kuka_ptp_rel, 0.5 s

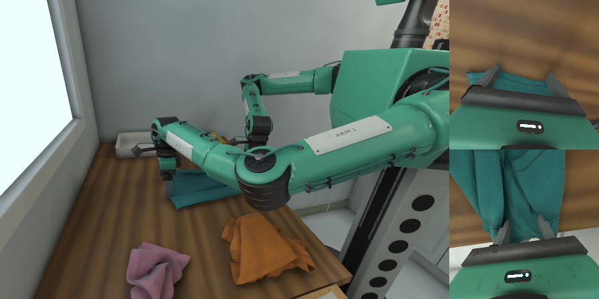R joints 78 27 -105 119 70 -78 73, 410 -54 795, 0 -1 -100, 39 -92 1, 57. L joints 66 13 -72 63 61 -88 69, 715 72 795, 4 2 -100, 40 -92 0, 100. Torso joints 610. Base. Camera 507 682 1227, 3 -91 -41, -99 -6 8

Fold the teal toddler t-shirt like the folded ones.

L: PTP_REL {A1 1.54, A2 -0.17, A3 0.43, A4 3.09, A5 -0.99, A6 -2.02, A7 2.68}
L: GRIP(94.0)
